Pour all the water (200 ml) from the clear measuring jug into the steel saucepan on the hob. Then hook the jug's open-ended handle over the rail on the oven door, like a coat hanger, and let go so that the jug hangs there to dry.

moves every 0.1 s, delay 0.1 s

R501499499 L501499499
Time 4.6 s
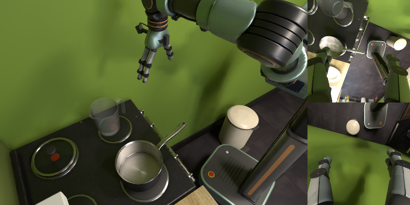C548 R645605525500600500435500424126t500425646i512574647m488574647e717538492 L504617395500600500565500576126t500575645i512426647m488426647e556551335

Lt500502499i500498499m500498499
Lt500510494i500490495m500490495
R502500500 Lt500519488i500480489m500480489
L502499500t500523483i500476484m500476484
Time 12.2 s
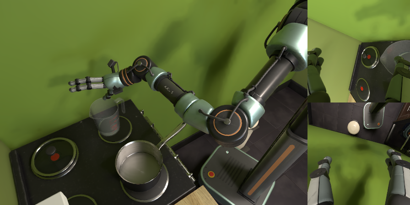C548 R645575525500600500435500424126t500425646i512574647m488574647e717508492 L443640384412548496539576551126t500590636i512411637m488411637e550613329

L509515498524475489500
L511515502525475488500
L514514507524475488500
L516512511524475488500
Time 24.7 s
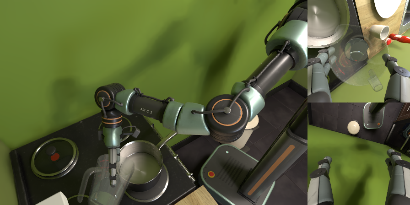C548 R645575524500600500435500424126t500425646i512574647m488574647e717508492 L470660322499584446515447417112t500567646i512437647m488438647e545601326

hold
hold
L503497501
hold
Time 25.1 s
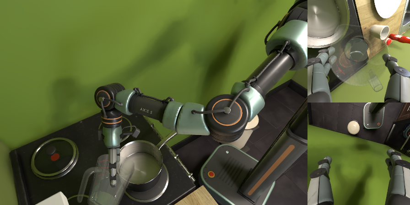C548 R645575524500600500435500424126t500425646i512574647m488574647e717508492 L470660322499584446515447417112t500567646i512437647m488438647e545601326

hold
hold
L503498501498501502500
L503500502496503505500
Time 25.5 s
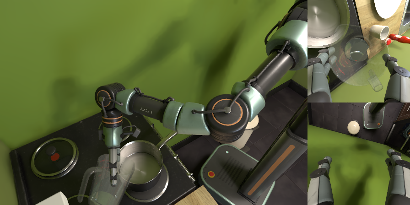C548 R645575524500600500435500424126t500425646i512574647m488574647e717508492 L470660323498584446515447417112t500567646i512437647m488438647e545601326

L503502504493505507500
L504504505491506509500
L505505506491507510500
L504505506490507511500
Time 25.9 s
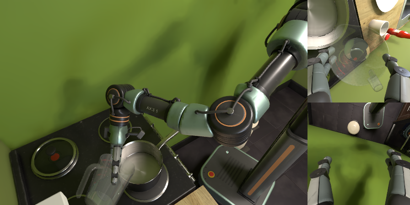C548 R645575524500600500435500424126t500425646i512574647m488574647e717508492 L471663324485577438515440422112t500567646i512437647m488438647e548600323

L504504506490506511500
L505504506490504510500
L505501505490503508500
L505500506491501506500
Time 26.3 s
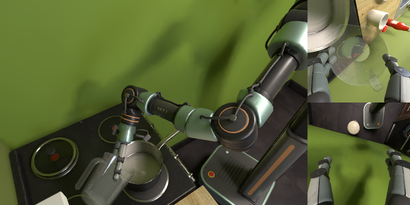C548 R645575524500600500435500424126t500425646i512574647m488574647e717508492 L471665326471565429519432430112t500567646i512437647m488438647e552607323

L504498505492501506500
L505498504493500506500
L505497503493500506500
L505498503494500505500
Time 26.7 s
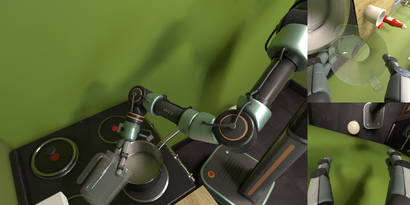C548 R645575525500600500435500424126t500425646i512574647m488574647e717507492 L472665328466555424524427436112t500567646i512437647m488438647e555615326

L504498503494500505500
L504497503494500505500
L505497503494500505500
L504497503494500505500
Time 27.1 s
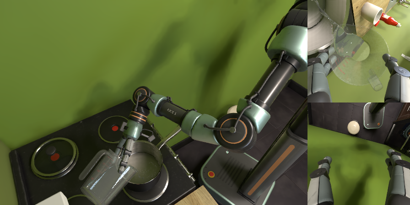C548 R645575525500600500435500424126t500425646i512574647m488574647e717508492 L473664329463547420528423442112t500567646i512437647m488438647e557621329

L504497503495500505500
L504498503495500505500t500483503i500526502m500524502
L505498503495500505500
L505498503494500504500
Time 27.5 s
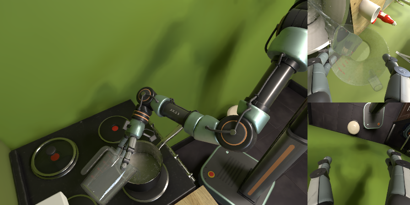C548 R645575525500600500435500424126t500425646i512574647m488574647e717508492 L474664330460539417533422447112t500567646i512438647m488438648e560625331

L505497503494500505500
L504497503494500505500
L504497503494500505500
L505498504494500505500
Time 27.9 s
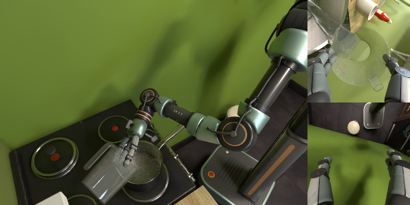C548 R645575525500600500435500424126t500425646i512574647m488574647e717508492 L475664331459530414538420454112t500567646i512438647m488439648e562630335

L505498504494500506500
L505498504494500506500
L505498504493500506500
L505498504493501506500
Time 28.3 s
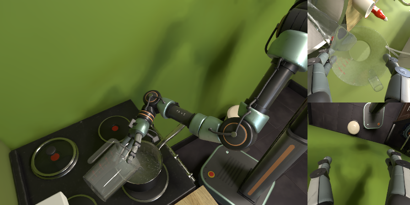C548 R645575525500600500435500424126t500425646i512574647m488574647e717508492 L477663333457519412544419461112t500567646i512438647m488439648e565635339

L506498504492501507500
L506498505492500507500t500474503i500522501m500521500
L505499504493500506500
L504499503494500505500
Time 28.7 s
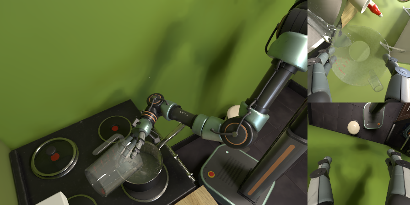C548 R645575525500600500435500424126t500425646i512574647m488574647e717508492 L478663334455506411551420469110t500564646i512437646m488437647e568639344

hold
hold
hold
Li500525502m500524502
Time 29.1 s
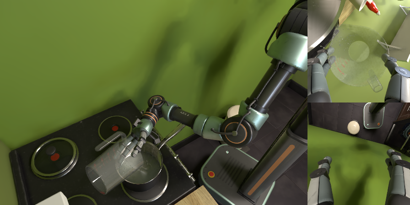C548 R645575525500600500435500424126t500425646i512574647m488574647e717508492 L479663335455503411553420471110t500563646i512436646m488437646e569640345

hold
hold
L501499500
hold
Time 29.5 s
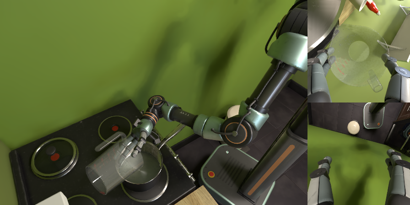C548 R645575525500600500435500424126t500425646i512574647m488574647e717508492 L479663335455503411553420471110t500563646i512436646m488437646e569640345

hold
hold
hold
hold
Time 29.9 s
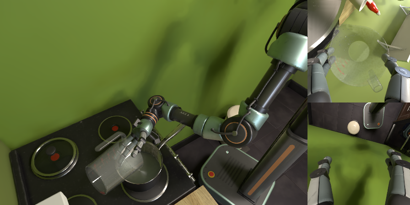C548 R645575525500600500435500424126t500425646i512574647m488574647e717508492 L479663335455503411553420471110t500563646i512436646m488437646e569640345

hold
hold
hold
hold
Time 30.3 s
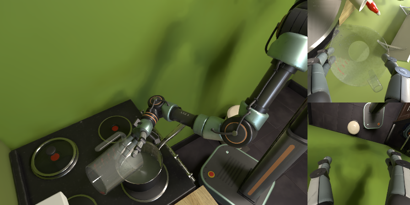C548 R645575525500600500435500424126t500425646i512574647m488574647e717508492 L479663335455503411553420471110t500563646i512436646m488437646e569640345

hold
hold
hold
hold
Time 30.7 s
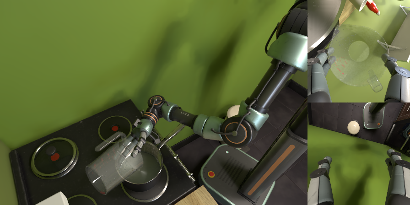C548 R645575525500600500435500424126t500425646i512574647m488574647e717508492 L479663335455503411553420471110t500563646i512436646m488437646e569640345

hold
hold
hold
hold
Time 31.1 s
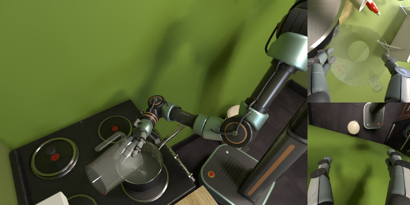C548 R645575525500600500435500424126t500425646i512574647m488574647e717508492 L479663335455503411553420471110t500563646i512436646m488437646e569640345

hold
hold
hold
hold
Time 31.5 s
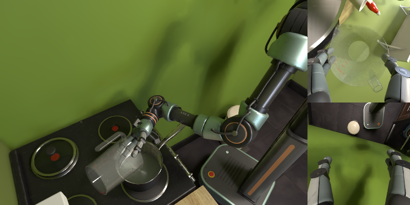C548 R645575525500600500435500424126t500425646i512574647m488574647e717508492 L479663335455503411553420471110t500563646i512436646m488437646e569640345

hold
hold
hold
hold
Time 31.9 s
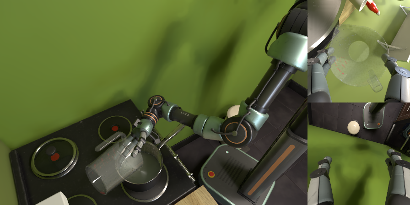C548 R645575525500600500435500424126t500425646i512574647m488574647e717508492 L479663335455503411553420471110t500563646i512436646m488437646e569640345

hold
hold
L503496505502501499500t500479503m500525502
L504493512505502497500
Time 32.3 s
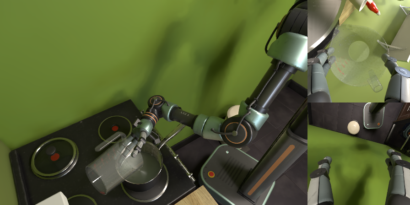C548 R645575525500600500435500424126t500425646i512574647m488574647e717508492 L479663336455504411552420470110t500563646i512436646m488437646e569640345

L507489520508504494500
L509487527510505492500
L511486532512506491500
L512486535513507490500
